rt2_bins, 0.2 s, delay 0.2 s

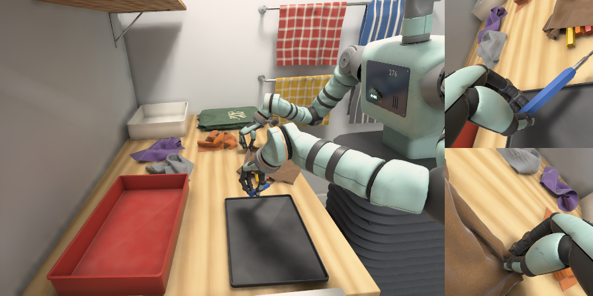R 476 -233 802, 0 5 -100, 100 -5 0, 0, tips 14 32 106, 18 44 106, 6 44 106. L 516 135 849, 0 1 -100, -63 78 0, 9, tips 13 -28 104, 17 -51 105, 3 -50 105. Base. Camera 619 715 1258, -4 -90 -43, -100 6 -5

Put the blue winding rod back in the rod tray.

0 128 128 128 128 128 128 255 128 128 128 128 128 128 128 128 128 125 128 128 128 128 99 255 128 128 128 128 128 128 128 128 128 128 128 128
